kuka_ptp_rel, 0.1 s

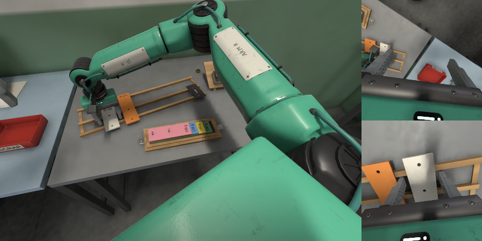R joints 100 18 -111 88 -79 72 -106, 615 -38 29, 0 0 -100, 14 99 0, 67. L joints 117 40 -84 112 -62 104 -104, 462 153 319, 0 0 -100, 0 100 0, 110. Torso joints 547. Base. Camera 119 -42 513, 53 -36 -77, -56 -83 0

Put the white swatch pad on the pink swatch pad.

R: PTP_REL {A1 -0.16, A2 -0.04, A3 -0.07, A4 -0.09, A5 -0.11, A6 -0.12, A7 -0.02}
